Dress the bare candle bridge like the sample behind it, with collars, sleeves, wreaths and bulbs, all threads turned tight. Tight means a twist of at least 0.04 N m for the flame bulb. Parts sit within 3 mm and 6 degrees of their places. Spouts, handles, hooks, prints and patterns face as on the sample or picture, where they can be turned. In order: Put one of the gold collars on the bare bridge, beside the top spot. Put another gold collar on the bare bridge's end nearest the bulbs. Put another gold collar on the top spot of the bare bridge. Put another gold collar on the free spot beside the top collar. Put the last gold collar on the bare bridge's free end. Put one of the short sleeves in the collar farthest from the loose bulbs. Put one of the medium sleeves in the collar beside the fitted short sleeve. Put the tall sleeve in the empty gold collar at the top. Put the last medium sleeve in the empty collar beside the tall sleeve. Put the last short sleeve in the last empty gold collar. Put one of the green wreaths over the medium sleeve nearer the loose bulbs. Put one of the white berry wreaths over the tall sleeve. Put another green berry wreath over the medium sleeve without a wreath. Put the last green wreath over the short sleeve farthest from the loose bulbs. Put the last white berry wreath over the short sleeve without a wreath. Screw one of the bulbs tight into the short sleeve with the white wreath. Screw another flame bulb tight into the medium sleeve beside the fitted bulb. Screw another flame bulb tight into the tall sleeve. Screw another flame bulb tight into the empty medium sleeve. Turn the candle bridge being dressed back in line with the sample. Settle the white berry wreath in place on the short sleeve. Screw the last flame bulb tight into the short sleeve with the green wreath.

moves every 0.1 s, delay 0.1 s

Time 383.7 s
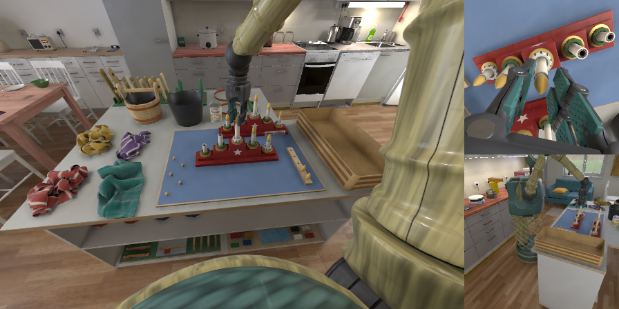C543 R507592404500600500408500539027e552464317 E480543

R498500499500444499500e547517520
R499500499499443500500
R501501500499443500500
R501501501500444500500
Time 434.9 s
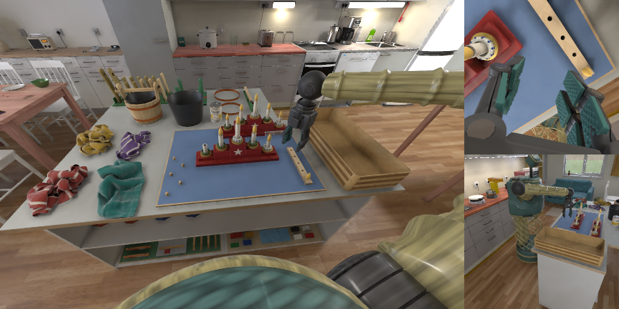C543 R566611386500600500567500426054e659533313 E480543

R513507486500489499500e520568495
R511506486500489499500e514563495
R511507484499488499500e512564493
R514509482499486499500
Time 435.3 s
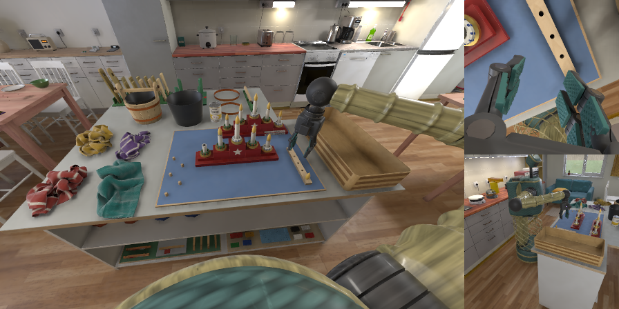C543 R571614380499600500579501438054e668563310 E480543

R518513480500485499500e507567484
R519517479500483500500e505562479
R520523477499482499500e505555473
R516525481500485499500e504537473
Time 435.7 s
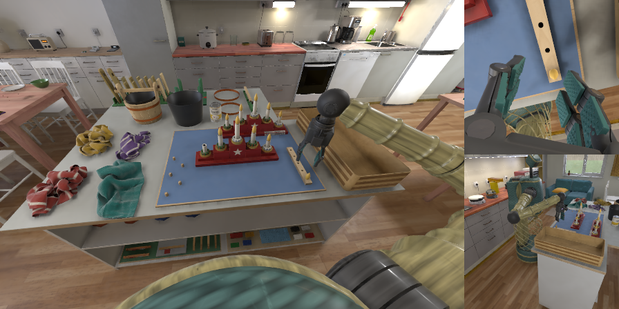C543 R579620371499600500591501458054e671593304 E480543

R510523488500491499500e504516479
R504515494499496499500e503501490
R500507498e502498497
Re501497500
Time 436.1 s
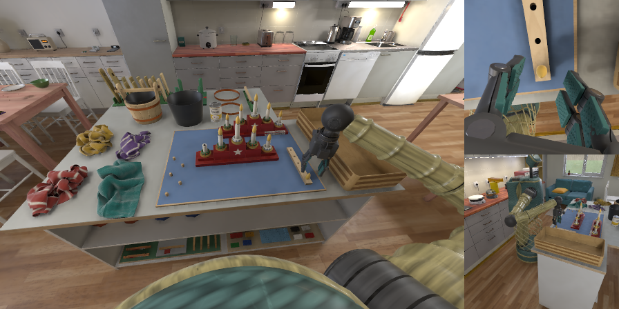C543 R583629367500600500595500470054e673603295 E480543

hold
hold
R500506500e501499497
R500514500e503495494
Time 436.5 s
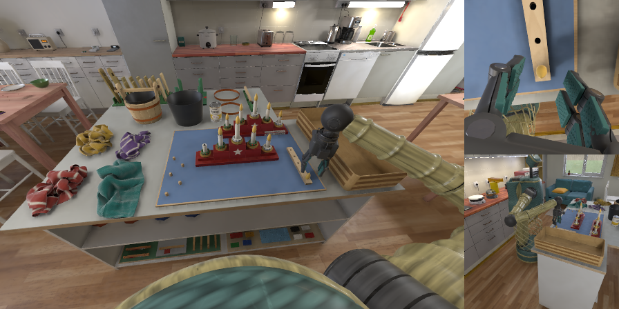C543 R583629367500600500595500470054e673602295 E480543

R500520499e503497493
R499521499
R499518500
R500512500
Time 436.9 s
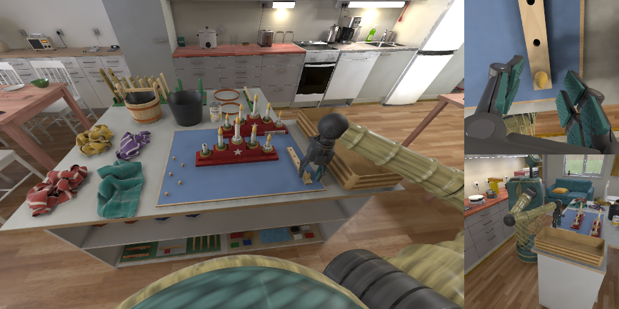C543 R583637367500600499595500469054e674602293 E480543

R499506499
R499502499
hold
hold
R500499500501500500460
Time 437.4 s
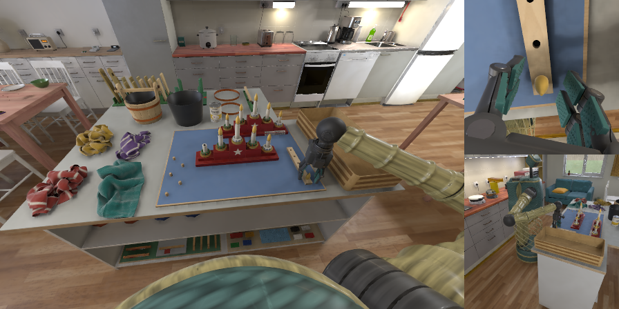C543 R583640367500600500595500469054e674602292 E480543

R500499500501500500460
R499500500500500500460
R499500500500500500471
hold
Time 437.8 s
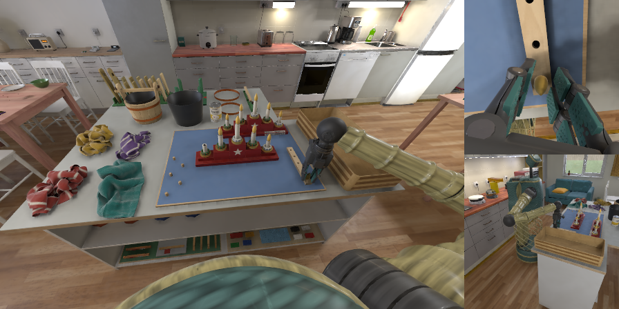C543 R583640367500600500595500469016e674603292 E480543

hold
R500495499500500500494
R500487499
R496475501500499500500
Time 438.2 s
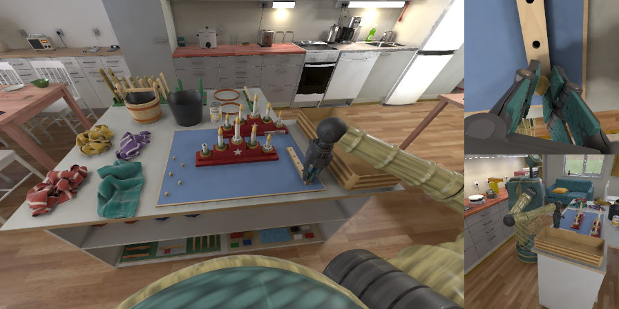C543 R583639367500600500595500469015e674603291 E480543

R490462503500497500500
R480458505499494499500
R468462508499490499500
R458468511500487500500
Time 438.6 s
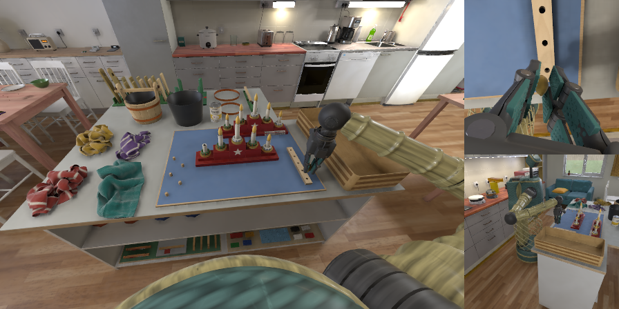C543 R579625368500600500597500474015e673593299 E480543

R453474512500485501500
R452478513500485501500
R451481513500484501500
R450483513500484501500
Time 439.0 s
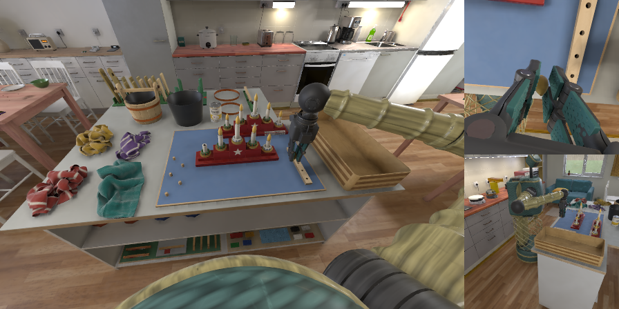C543 R560614373501600500600499494015e665564317 E480543

R450484513500484501500
R450483514500484501500
R450483514500484501500
R450483514501484501500
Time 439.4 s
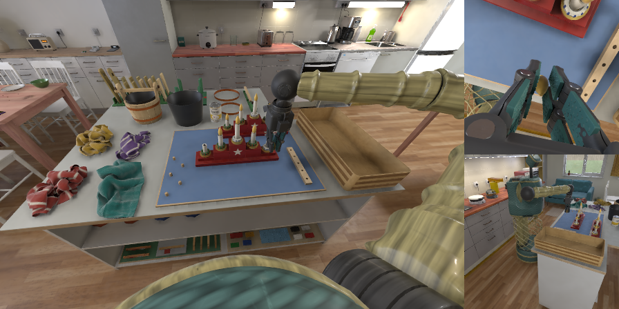C543 R540607379501600499598499518015e649540332 E480543

R451484513501485501500
R450484514500485501500e457474526
R450484514500484501500e456479526
R451484514500484501500e457481523
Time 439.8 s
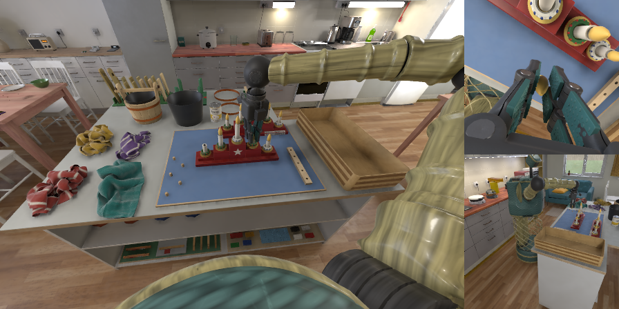C543 R519599384501600500592499539015e630524344 E480543

R451483514501484501500e455483522
R450484513501484501500e455486520
R450485514500484501500e455489519
R452489514500485500500e455492519
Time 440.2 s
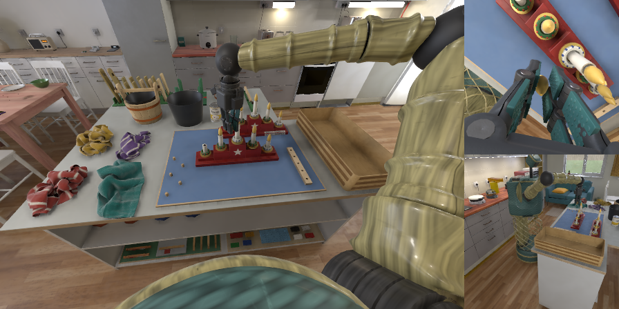C543 R498592390501600500580500560015e610517354 E480543

R455496513500486500500
R459506511501487501500
R465519510501488501500
R473531508500491501500
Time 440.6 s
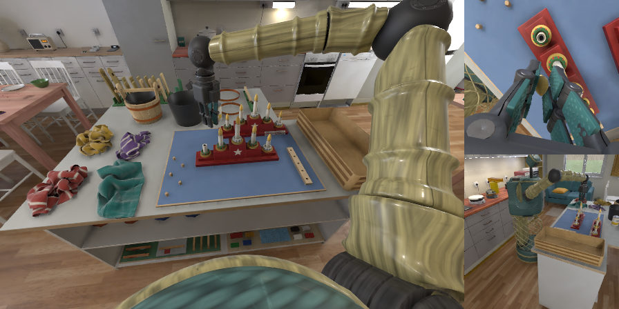C543 R478591396501600500566500576015e591515361 E480543

R481541506500494501500e482518516
R490540503501497501500e490519513
R497530501
R500517500
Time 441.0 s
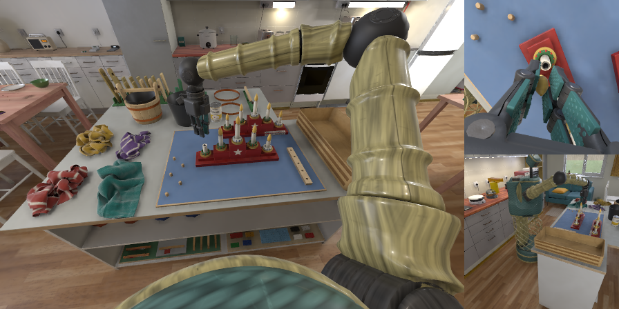C543 R469606398500600500558500582015e582521367 E480543

R500507500500500500500
hold
hold
hold
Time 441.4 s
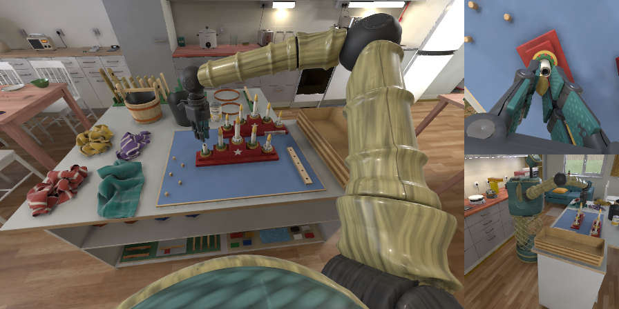C543 R469610398500600500558500582015e581522369 E480543

R501505501500495500500
R501511502500491500500
R502515503500490500500
R502514503500490500500
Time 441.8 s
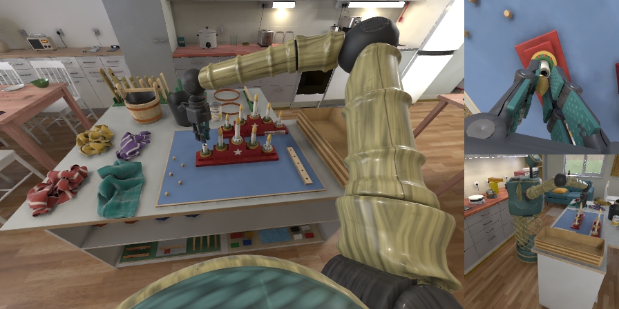C543 R469613399500600500550500586015e581524369 E480543

R501510501500491500500
R500507500500494500500
R499506500501495500500
R499506500500496500500
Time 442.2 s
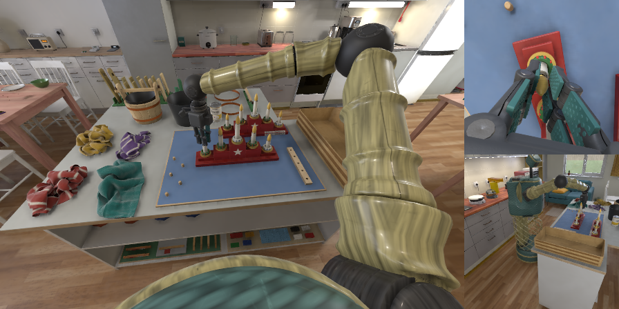C543 R470618400500600500540500592015e581527371 E480543

R500503500500497500500
hold
hold
R500502500500515500500e499500500
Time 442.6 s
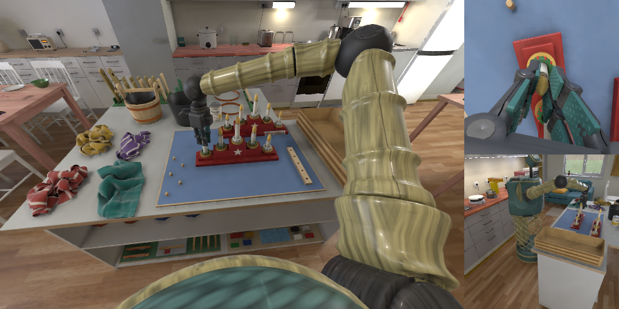C543 R470618400500600500537500593015e581527371 E480543

R500502500500532500500
R500501499500544500500e495488496
R499501499500551500500
R499501499500554500500e492484494
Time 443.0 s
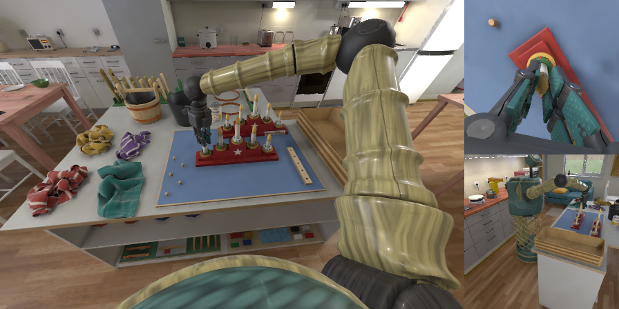C543 R470618400500600500576500565015e580525370 E480543

R499501499500556500500
R499501499500556500500e490482492
R499501499500555500500
R499501499500555500500
